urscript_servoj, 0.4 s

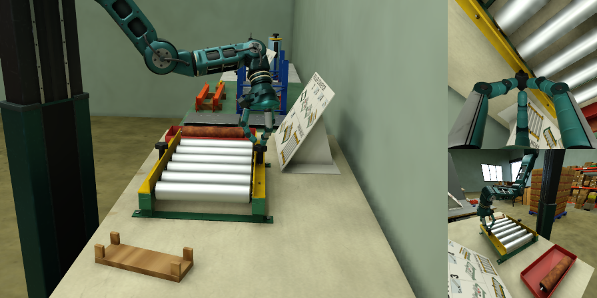R joints -47 29 69 -40 -92 -101, 449 293 157, 0 0 -100, -81 59 0, 19, tips 0 -18 152, 15 9 152, -15 8 151. Torso joints 834. Base. Camera 1077 -814 551, -53 78 -32, 82 57 1
servoj([-0.8182, 0.5034, 1.2050, -0.6911, -1.6021, -1.7562])
rq_move(223)
set_thumb([0.000, -0.018, 0.152])
set_index([0.015, 0.009, 0.152])
set_middle([-0.015, 0.008, 0.151])
set_torso([0.834])
set_base([0.000, 0.000, 0.0000])

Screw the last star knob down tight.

servoj([-0.7439, 0.3410, 1.4715, -0.3516, -1.2099, -2.5973])
rq_move(217)
set_thumb([0.000, -0.020, 0.152])
set_index([0.017, 0.010, 0.152])
set_middle([-0.016, 0.010, 0.152])
set_base([0.000, 0.000, 0.0001])
